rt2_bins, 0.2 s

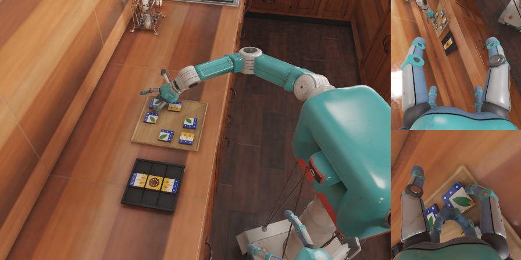R 557 -557 20, 60 -27 -75, -68 31 -66, 46, tips 0 -76 122, 31 0 125, 0 -17 79, -30 0 125. L 444 267 376, 14 -73 -67, -92 16 -37, 126, tips 0 73 123, 73 0 123, 0 -73 123, -73 0 123. Base. Camera 687 465 1076, -18 -61 -77, -96 28 0

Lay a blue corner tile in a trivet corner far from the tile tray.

0 130 133 138 128 128 128 162 128 128 128 128 128 128 128 128 128 128 128 128 128 128 128 128 128 128 0 128 128 128 128 128 128 128 128 128 128 128 128 128 128 128
